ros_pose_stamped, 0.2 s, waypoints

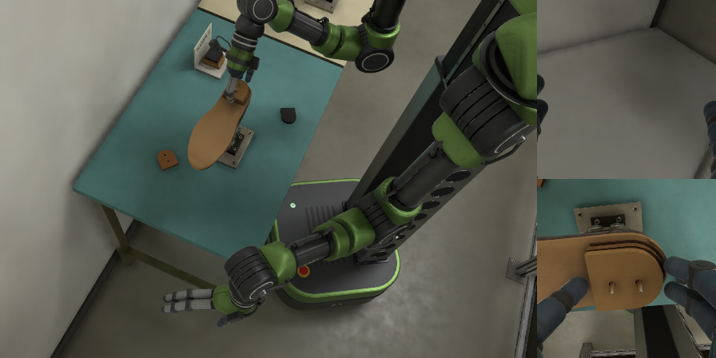R 409 -173 241, 0 0 -100, -51 -86 0, 63, tips 0 -41 145, 12 39 147, -12 39 147. L 554 389 218, 67 1 -74, -72 22 -65, 126, tips 0 75 145, 12 -74 147, -12 -74 147. Base. Camera 550 600 1293, -16 -43 -89, -99 13 11
right_pose: {position: {x: 0.4090, y: -0.1726, z: 0.2411}, orientation: {x: -0.964, y: 0.264, z: 0.000, w: 0.001}}
right_gripper: {position: 0.0626}
right_thumb: {thumb_x: 0.0000, thumb_y: -0.0407, thumb_z: 0.1455}
right_index: {index_x: 0.0115, index_y: 0.0388, index_z: 0.1467}
right_middle: {middle_x: -0.0115, middle_y: 0.0391, middle_z: 0.1467}
left_pose: {position: {x: 0.5538, y: 0.3886, z: 0.2175}, orientation: {x: -0.583, y: 0.728, z: -0.221, w: 0.285}}
left_gripper: {position: 0.1261}
left_thumb: {thumb_x: 0.0000, thumb_y: 0.0752, thumb_z: 0.1454}
left_index: {index_x: 0.0115, index_y: -0.0741, index_z: 0.1465}
left_middle: {middle_x: -0.0115, middle_y: -0.0741, middle_z: 0.1465}
base: {forward: 0.0000, left: 0.0000, turn_left: 0.000}

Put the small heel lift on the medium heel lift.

right_pose: {position: {x: 0.4107, y: -0.1729, z: 0.2556}, orientation: {x: -0.966, y: 0.260, z: 0.001, w: 0.001}}
right_gripper: {position: 0.0708}
right_thumb: {thumb_x: 0.0000, thumb_y: -0.0444, thumb_z: 0.1454}
right_index: {index_x: 0.0115, index_y: 0.0441, index_z: 0.1467}
right_middle: {middle_x: -0.0115, middle_y: 0.0435, middle_z: 0.1467}
left_pose: {position: {x: 0.5535, y: 0.3885, z: 0.2176}, orientation: {x: -0.583, y: 0.728, z: -0.221, w: 0.285}}
